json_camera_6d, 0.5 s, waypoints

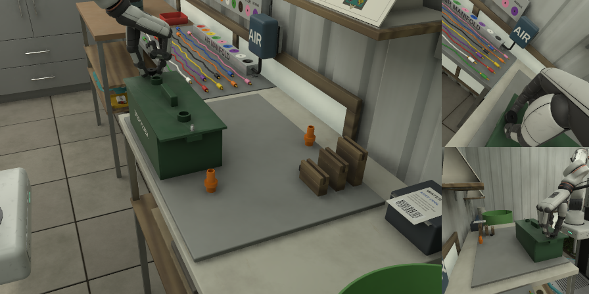R -195 -221 1222, 0 86 52, 88 -24 40, 10, tips 20 45 176, 23 89 178, 9 63 99, -14 59 88, -31 58 79. Base. Camera 612, 0 -85 -52
{"arm": {"position": [-0.195, -0.221, 1.222], "rotation": [-0.471, -0.458, 0.753, 0.882, -0.242, 0.405], "gripper": 0.010, "thumb": [0.020, 0.045, 0.176], "index": [0.023, 0.089, 0.178], "middle": [0.009, 0.063, 0.099], "ring": [-0.014, 0.059, 0.088], "little": [-0.031, 0.058, 0.079]}, "base": [0.000, 0.000, 0.000]}

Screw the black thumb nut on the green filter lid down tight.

{"arm": {"position": [-0.195, -0.221, 1.222], "rotation": [-0.471, -0.459, 0.753, 0.882, -0.241, 0.405], "gripper": 0.015, "thumb": [0.009, 0.042, 0.176], "index": [0.033, 0.091, 0.178], "middle": [0.009, 0.063, 0.099], "ring": [-0.014, 0.059, 0.089], "little": [-0.030, 0.058, 0.079]}, "base": [0.000, 0.000, 0.000]}
